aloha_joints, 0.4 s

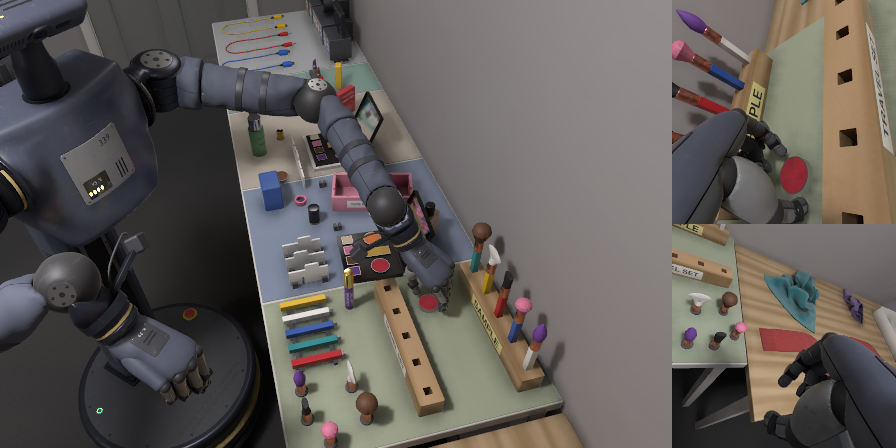R joints 88 62 -72 116 71 -78 45, 530 -240 1039, 0 0 -100, 99 17 0, 16, tips 15 25 124, 15 69 126, 7 44 74, -10 40 66, -22 40 59. L joints 79 33 -92 69 57 -47 31, 719 205 842, 7 13 -99, -96 27 -3, 31, tips 15 -15 124, 15 -78 125, 7 -43 74, -10 -40 66, -21 -39 60. Torso joints 651. Base. Camera 935 -458 1735, -39 60 -70, 86 51 -4
[1.374, 0.571, -1.600, 1.196, 1.000, -0.828, 0.541, 0.32, 0.015, -0.015, 0.124, 0.015, -0.078, 0.125, 0.007, -0.043, 0.074, -0.010, -0.040, 0.066, -0.021, -0.039, 0.060, 1.535, 1.079, -1.253, 2.029, 1.235, -1.367, 0.779, 0.17, 0.015, 0.025, 0.124, 0.015, 0.069, 0.126, 0.007, 0.044, 0.074, -0.010, 0.040, 0.066, -0.022, 0.040, 0.059, 0.651, 0.000, 0.000, 0.000]

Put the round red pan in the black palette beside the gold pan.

[1.362, 0.567, -1.601, 1.189, 0.990, -0.817, 0.546, 0.23, 0.015, -0.020, 0.124, 0.015, -0.071, 0.125, 0.007, -0.043, 0.074, -0.010, -0.040, 0.066, -0.021, -0.039, 0.060, 1.535, 1.079, -1.253, 2.028, 1.235, -1.367, 0.778, 0.17, 0.015, 0.025, 0.124, 0.015, 0.068, 0.126, 0.007, 0.044, 0.074, -0.010, 0.040, 0.066, -0.021, 0.040, 0.059, 0.651, 0.000, 0.000, 0.000]
